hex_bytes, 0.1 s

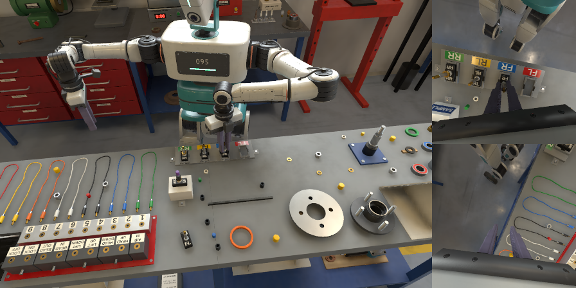R -497 655 737, 0 100 0, 33 0 -94, 34. L 12 750 686, 1 100 0, 90 0 44, 15. Base. Camera 797, -2 73 68, 100 3 0

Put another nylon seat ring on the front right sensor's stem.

800800800800800800BC180280480F800800800FFF800800800
